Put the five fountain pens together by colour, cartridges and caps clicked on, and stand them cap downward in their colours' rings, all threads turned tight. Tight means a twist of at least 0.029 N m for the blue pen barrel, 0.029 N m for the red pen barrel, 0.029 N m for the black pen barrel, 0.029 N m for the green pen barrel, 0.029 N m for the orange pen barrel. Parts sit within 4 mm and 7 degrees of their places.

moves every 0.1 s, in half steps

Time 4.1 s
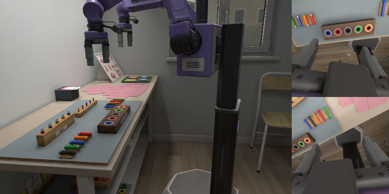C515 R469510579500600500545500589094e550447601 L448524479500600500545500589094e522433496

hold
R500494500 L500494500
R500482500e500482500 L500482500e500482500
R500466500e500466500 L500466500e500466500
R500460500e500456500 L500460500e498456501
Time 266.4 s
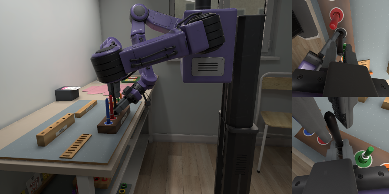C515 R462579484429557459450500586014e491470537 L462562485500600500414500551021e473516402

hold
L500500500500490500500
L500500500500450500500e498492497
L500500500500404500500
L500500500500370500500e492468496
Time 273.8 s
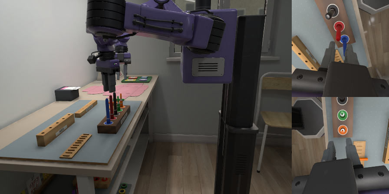C515 R467548519501596472400500497026e523449576 L459551468500600501582500442024e475484387

R490504586528458503500 L500500500499358498500
R490504586529458505500 L500500500500356500500e508458512
R487504585529458507500 L500498500498356501500
R489506584527458508500 L502500499500356500500e509456513
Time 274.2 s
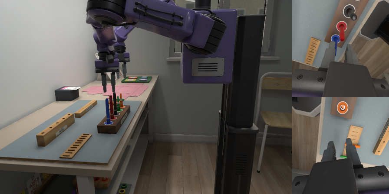C515 R466549533503599488404500472026e524449577 L459552468500600500598500521024e476476389

R488510580525458510500 L502500499500356500500
R489514577524458511500 L500500500500368500500e510460515
R488518573525458512500 L500500500500408500500
R488520568524458515500 L500498500500452500500
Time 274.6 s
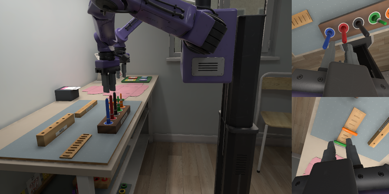C515 R464551546498600502414500450026e525450579 L459552468500600500557500582024e478469391

R486522562523460516500
R487526557521458517500e512510518
R486530552519458518500e512514521 L500500500
R487534549520458520500e513516523
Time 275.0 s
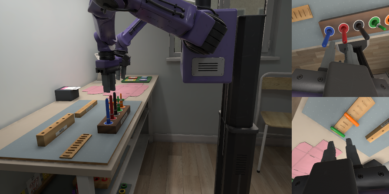C515 R461555556487598513428500431026e527451582 L459551468500600500551500586024e478468391

R488538544519458521500
R489542538517458522500
R488546532515458523500
R489550527514458524500e508536533
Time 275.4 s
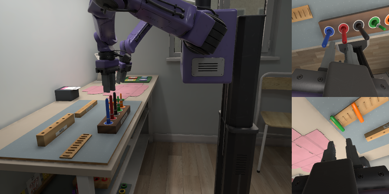C515 R459562563471594518447500415026e529455585 L459551468500600500551500586024e478468391

R489554524512458526500e510546541
R492560517509458525500e514564551
R491564511509458525500e518578556
R492566506508460526500
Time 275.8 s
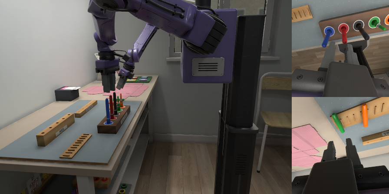C515 R458572566455588514469500405026e530464593 L459551468500600500551500586024e478468391

R494562502505468523500
R496554501504478517500
R498534501501488509500
hold
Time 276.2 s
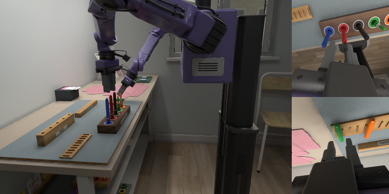C515 R457581567444582509484500401026e533476599 L459551468500600500551500586024e478468391

hold
hold
R500500500
hold
R500508500
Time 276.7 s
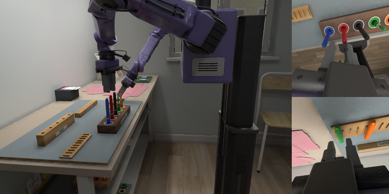C515 R457582567443582508485499401026e533477599 L459551468500600500551500586024e478468391

R499520498
R501532497
R502536499
R500528500
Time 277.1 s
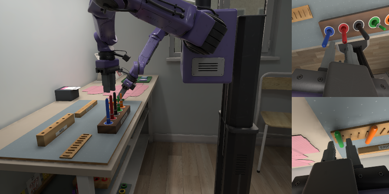C515 R457586566444582508485500401026e531480599 L459551468500600500551500586024e478468391

R500516500
hold
hold
hold
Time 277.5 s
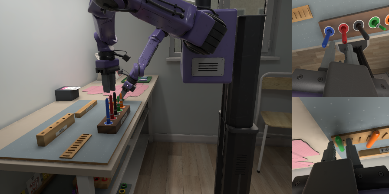C515 R457588566443582508485500401026e530481599 L459551468500600500551500586024e478468391

R500500500500500500474
hold
hold
hold
R500496500
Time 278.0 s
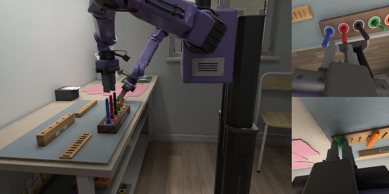C515 R457588566443582508485500401012e530481599 L459551468500600500551500586024e478468391

R503478501501502497500
R503460501499506496500
R504444499498516487500
R506442498495528477500e477418458
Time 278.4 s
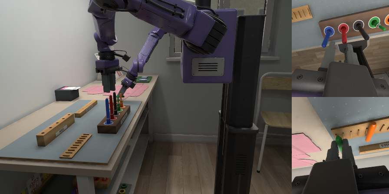C515 R457582567447584510480499402012e531476598 L459551468500600500551500586024e478468391

R507444496493534471500e464406442
R508448490491538468500e464412435
R509450485489538469500e470420436
R510452479488540467500e476440446
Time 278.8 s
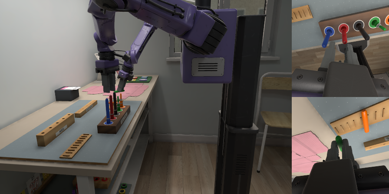C515 R458573565465593515460499409012e526462589 L459552468500600500551500586024e478468392

R511456473485540469500
R511460466483538471500
R512464461481538472500
R512464456480538473500
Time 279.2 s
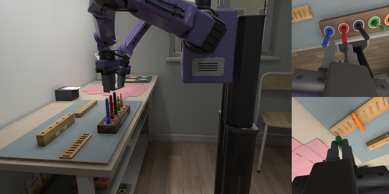C515 R460566560484598512440500420012e524456583 L459551468500600500551500586024e478468392

R512468453478538474500
R511470452476538475500
R511472447475538476500
R510474443474538479500
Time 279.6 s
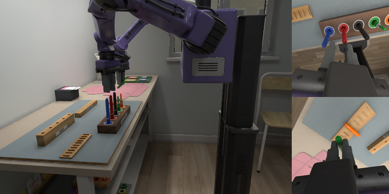C515 R462561552500600500424500435012e522456582 L459551468500600500551500586024e478468392

R511476440474538479500
R509478437473538482500
R508480432472538483500
R509482430470538484500
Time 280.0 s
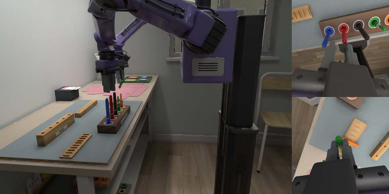C515 R464558541508598484412500453012e521456581 L459551468500600500551500586024e478468391

R509482430468538485500
R508482428468538488500
R506482429467538490500
R505482427468538492500
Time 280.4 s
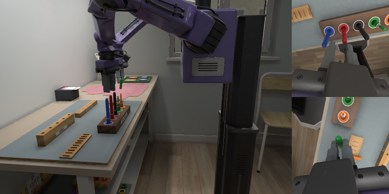C515 R465555529509593464403500474012e521458583 L459551468500600500551500586024e478468391

R503482428467538493500
R503482428468538495500
R501484430466538496500
R501484432466538499500
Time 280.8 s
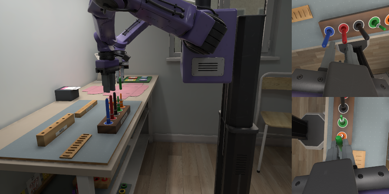C515 R465552517502584446400500496012e522460586 L459551468500600500551500586024e478468391

R499486433467538500500
R500484435466538503500
R499486436467538505500
R499490441468538507500
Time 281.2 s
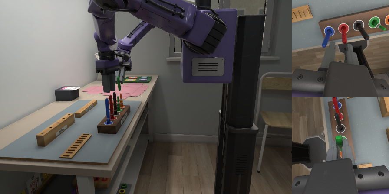C515 R465550506488573432402500518012e525464590 L459551468500600500551500586024e478468391

R498496446467538508500
R496504454469536508500
R496520469475530509500
R497530485483522507500
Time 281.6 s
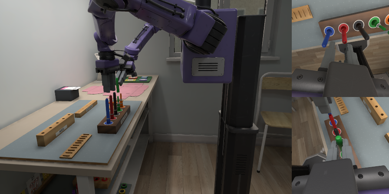C515 R464551499471560426407500537012e525471594 L459551468500600500551500586024e478468391

R498526497
hold
hold
hold
hold
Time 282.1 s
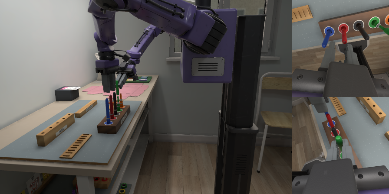C515 R464553499467558425408500540012e525476595 L459551468500600500551500586024e478468391

hold
R502506499
R501514497498500501500
R501526497
R499532498
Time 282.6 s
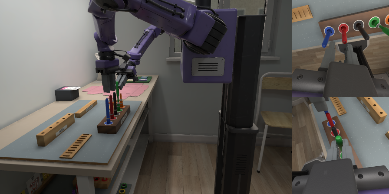C515 R464555498467557425408500540012e525478596 L459551468500600500551500586024e478468391

R500538500
R500536500
R500526500
R500514500
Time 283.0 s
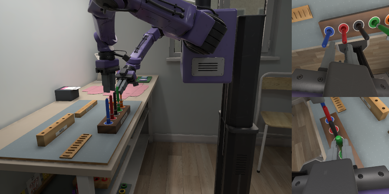C515 R464561498467557425408500540012e523483596 L459551468500600500551500586024e478468391

hold
hold
hold
R503500501
hold
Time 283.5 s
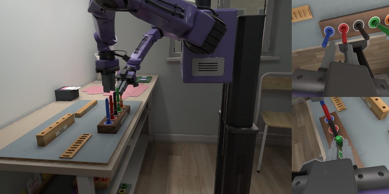C515 R464562498467557425408500540012e523483596 L459551468500600500551500586024e478468391

R501502502
R501504502
R501508502
R500510500
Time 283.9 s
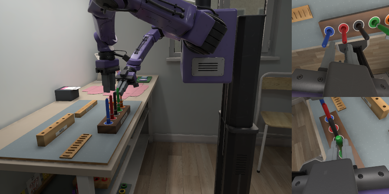C515 R464562499467557425408500540012e523484596 L459551468500600500551500586024e478468391

R500508500
hold
hold
hold
R500502500
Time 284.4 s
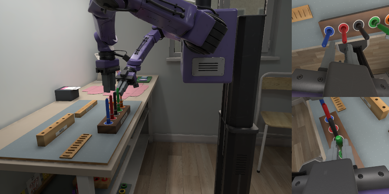C515 R464563499466556424408500540012e523485597 L459551468500600500551500586024e478468392

R500500500
R502498499
R502498499502500499500
hold
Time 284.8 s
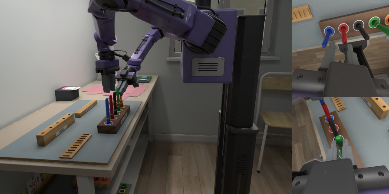C515 R464562499467557425408500540012e523484596 L459552468500600500551500586024e478468391

hold
R500500500
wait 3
R497500499
R497502499
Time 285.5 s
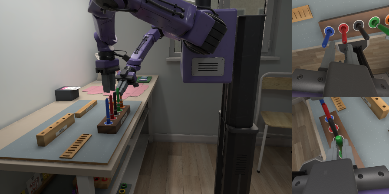C515 R464562499467557425408500540012e523484596 L459551468500600500551500586024e478468391

R497504499
R500506500
R500506500
hold
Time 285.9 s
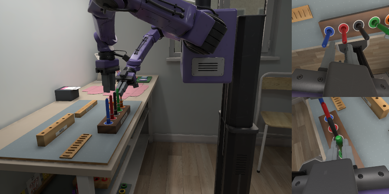C515 R464563499467557425408500540012e523484596 L459551468500600500551500586024e478468391

hold
hold
R500500500500500500514
hold
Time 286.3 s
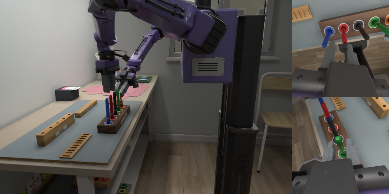C515 R464563499467557425408500540026e522485596 L459551468500600500551500586024e478468391

hold
hold
R500500500500502500500
R500502500500510500500
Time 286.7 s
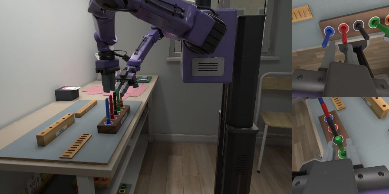C515 R464563499467557425409500541026e522485596 L459551468500600500551500586024e478468391

R502504499500520500500 L502500503500496500500
R501506497500532500500 L504498521500484500500
R501506497500540500500 L508496545500468500500
R501508497500546500500 L512492580500456500500e491480580
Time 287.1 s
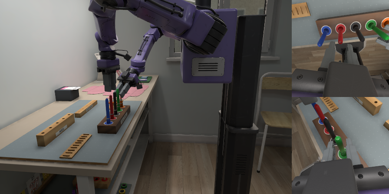C515 R464564498454557432417500556026e521482595 L460551472500600500542500591024e478467395

R501510502500548500500 L517490609500450500500e491480606
R501514502500550500500 L519490627500448500500e494486621
R502516503500548500500 L521496625500448500500
R503526501500544500500 L516510597502448499500
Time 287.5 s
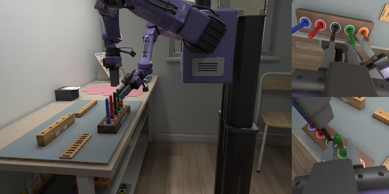C515 R464567498437557447436500577026e515481590 L463550492500600499513501599024e477464413

R502536499500538500500 L510522563502446499500
R501552497500528500500 L504522528502428499500e511490543
R497560495 L499514510501408502500e518476531
R498556497500508500500 L499504503501392502500e524466525
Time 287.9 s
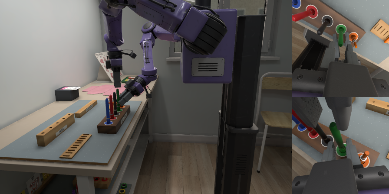C515 R464575498430557458449500586026e508488585 L464553498500600500471500596024e479462424

R499542498 L501500502500388500500
R501524502 L501498502500386500500
L500498500500392500500e533464528
L499500498500422500500
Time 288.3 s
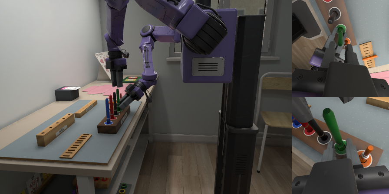C515 R464579498429557458449501586026e506492584 L464553498500600500419500559024e484455429

L501500497500458500500
L499500498500486500500
hold
hold
hold
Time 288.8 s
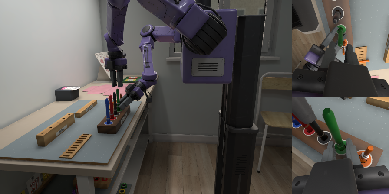C515 R464579498429557458449501586026e506492584 L464553498500600500413500549024e486454430

R500500500500500500474 L500510500
L500520500
L500530500
L500534500
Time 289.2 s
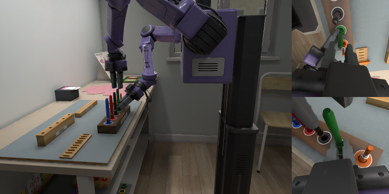C515 R464579498429557458449500586014e506492584 L464556498500600500413500549024e485455431

L500534500
L500530500
L500520500
hold
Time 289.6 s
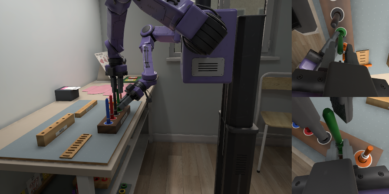C515 R464579498429557458449501586014e506492584 L464561498500600500413500549024e484457433

hold
L500500500500500500482
hold
hold
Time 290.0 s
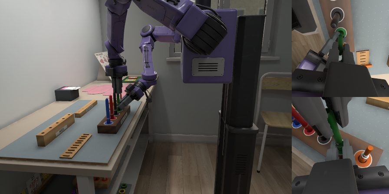C515 R464579498429557458449500586014e506492584 L464561498500600500413500549011e484457433

hold
L500500500500506500500e493506493
L500500500500544500500e483516482
L500500500500588500500
L500500500502622499500e466540463
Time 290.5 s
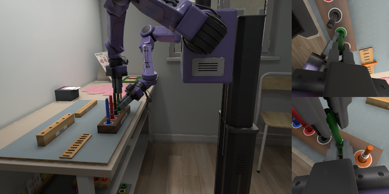C515 R464579498429557458449500586014e506492584 L464561498500600500424500566011e482459431

L500500500502636499500
L500500500502638499500e464550459
L500500500502638499500
L500500500502638499500e470554465
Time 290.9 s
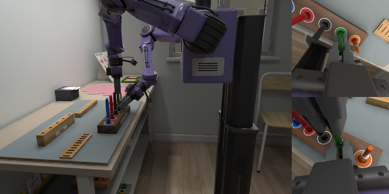C515 R464579498429557458449501586014e506492584 L464561498500600500493500600011e477467425

L500500500502638499500
L500500500502638499500e477554469
L500500500500638500500
L502500499500638500500e482554476
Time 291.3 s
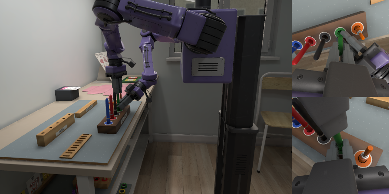C515 R464579498429557458449500586014e506492584 L464561498500600500566500575011e473475421

L500500500500640500500
L500500500502640499500e486554478
R499500498 L500500500502640499500
L500500500502638499500e490552485
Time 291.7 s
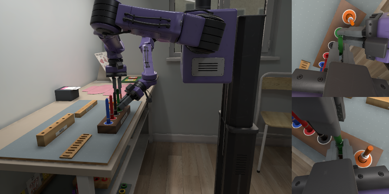C515 R464579498429557458449501586014e506492584 L464561498500600500600500504011e471483417

L503500501500638500500
L501500502500638500500e493552490
L503500501500640500500
L501500502502640499500e497550488
